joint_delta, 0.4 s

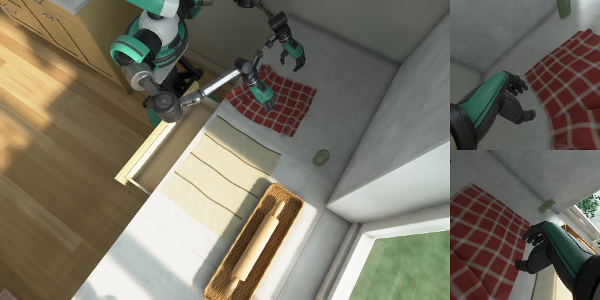R joints 104 30 -86 92 -118 82 -113, 599 -60 1016, -1 0 -100, 100 -8 -1, 50, tips 15 15 125, 21 79 126, 4 79 125, -13 79 122, -28 82 109. L joints 82 41 -58 93 54 -83 39, 622 173 1017, 0 0 -100, -100 6 0, 51, tips 15 -14 125, 21 -79 126, 4 -80 126, -13 -80 122, -28 -81 109. Torso joints 228. Base. Camera 775 -691 2082, -19 31 -93, 88 48 -2

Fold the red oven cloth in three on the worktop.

R499488498470495488488501t500499500i500501500r500499500l500500501 L505488500476499511484499t499500500i500501500m500500500r500500500l500500500 B500500500
